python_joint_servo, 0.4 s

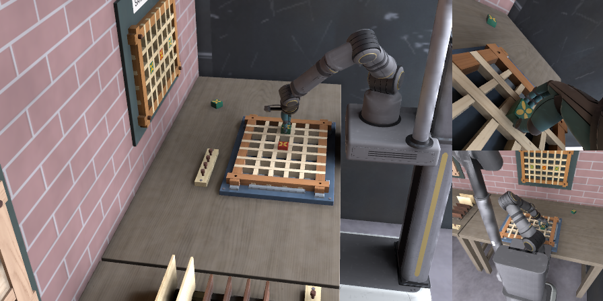R joints -67 44 -54 121 -1 43 109, 397 5 46, 0 0 -100, 1 -100 0, 31, tips 13 17 104, 18 60 105, 4 60 105. Torso joints 587. Base. Camera 281 1778 1072, 16 -83 -54, -98 -18 -2
arm.servo_j([-1.177, 0.767, -0.937, 2.109, -0.022, 0.745, 1.904])
arm.gripper.move(0.031)
arm.move_thumb(0.013, 0.017, 0.104)
arm.move_index(0.018, 0.060, 0.105)
arm.move_middle(0.004, 0.060, 0.105)
torso.move(0.587)
base.move(0.000, 0.000, 0.000)

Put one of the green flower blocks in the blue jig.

arm.servo_j([-1.161, 0.793, -0.914, 2.104, -0.007, 0.727, 1.909])
arm.gripper.move(0.016)
arm.move_thumb(0.015, 0.042, 0.097)
arm.move_index(0.017, 0.044, 0.101)
arm.move_middle(0.003, 0.052, 0.103)
